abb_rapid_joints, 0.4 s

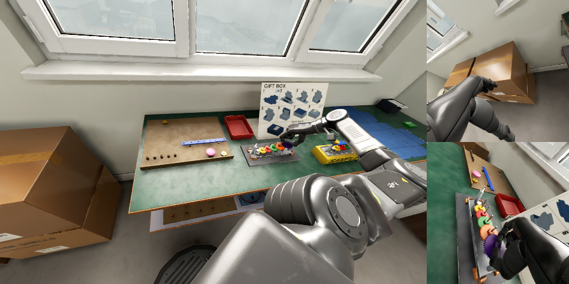R joints 117 124 -108 68 122 -75 -79, 160 -703 64, 5 6 -100, 95 31 7, 3, tips 19 34 106, 20 57 108, 6 45 63, -10 43 56, -22 42 51. L joints 110 66 -82 128 72 -84 62, 450 241 248, 0 0 -100, -100 0 0, 96, tips 15 12 123, 21 -106 124, 4 -106 125, -13 -107 122, -28 -104 102. Torso joints 196. Base. Head -46 41. Camera 120 -62 559, 42 -54 -73, -71 -70 10
T_ROB_R: MoveAbsJ [117.3,124.0,-108.3,67.9,121.7,-75.4,-79.1], vmax, fine, tool0;
T_ROB_R: g_MoveTo 2.6;
T_ROB_R: Set_thumb [19.2,33.9,106.0];
T_ROB_R: Set_index [19.8,57.5,108.4];
T_ROB_R: Set_middle [6.2,45.5,62.6];
T_ROB_R: Set_ring [-10.5,42.8,55.6];
T_ROB_R: Set_little [-22.2,42.3,51.1];
T_ROB_L: MoveAbsJ [109.5,66.0,-82.5,128.2,72.0,-83.9,62.5], vmax, fine, tool0;
T_ROB_L: g_MoveTo 96.0;
T_ROB_L: Set_thumb [15.0,12.0,123.1];
T_ROB_L: Set_index [21.1,-105.7,124.2];
T_ROB_L: Set_middle [4.0,-106.2,125.3];
T_ROB_L: Set_ring [-12.6,-106.9,121.5];
T_ROB_L: Set_little [-28.1,-104.4,102.2];
Set_torso [195.7];
Set_base [0.0,0.0,0.0];
Set_head [-45.7,41.3];

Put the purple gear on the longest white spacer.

T_ROB_R: MoveAbsJ [117.6,124.2,-109.1,68.1,121.6,-74.8,-79.4], vmax, fine, tool0;
T_ROB_R: g_MoveTo 0.0;
T_ROB_R: Set_thumb [20.0,40.9,102.2];
T_ROB_R: Set_index [20.2,50.8,104.0];
T_ROB_R: Set_middle [6.2,45.6,62.7];
T_ROB_R: Set_ring [-10.7,43.0,55.2];
T_ROB_R: Set_little [-21.8,42.2,51.1];
